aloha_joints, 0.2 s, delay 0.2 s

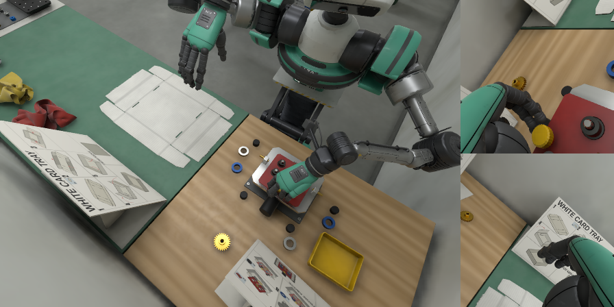R joints 120 52 -66 109 85 -104 54, 463 -179 359, 0 0 -100, 100 0 0, 96, tips 15 -12 123, 21 106 124, 4 106 125, -13 107 122, -28 104 102. L joints 77 51 -62 112 68 -70 21, 527 113 106, -1 0 -100, -82 58 0, 36, tips 15 -21 125, 24 -72 126, 6 -72 126, -10 -40 66, -22 -39 59. Torso joints 219. Base. Camera 833 103 766, -42 -24 -87, -54 84 3
[1.347, 0.894, -1.082, 1.947, 1.191, -1.226, 0.373, 0.37, 0.015, -0.021, 0.125, 0.024, -0.072, 0.126, 0.006, -0.072, 0.126, -0.010, -0.040, 0.066, -0.022, -0.039, 0.059, 2.095, 0.915, -1.150, 1.911, 1.476, -1.814, 0.950, 1.00, 0.015, -0.012, 0.123, 0.021, 0.106, 0.124, 0.004, 0.106, 0.125, -0.013, 0.107, 0.122, -0.028, 0.104, 0.102, 0.219, 0.000, 0.000, 0.000]

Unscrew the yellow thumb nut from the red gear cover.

[1.344, 0.892, -1.071, 1.923, 1.258, -1.210, 0.250, 0.23, 0.015, -0.029, 0.125, 0.024, -0.064, 0.126, 0.006, -0.064, 0.126, -0.010, -0.040, 0.065, -0.022, -0.039, 0.059, 2.095, 0.915, -1.150, 1.911, 1.476, -1.814, 0.951, 1.00, 0.015, -0.012, 0.123, 0.021, 0.106, 0.124, 0.004, 0.106, 0.125, -0.013, 0.107, 0.122, -0.028, 0.104, 0.102, 0.219, 0.000, 0.000, 0.000]
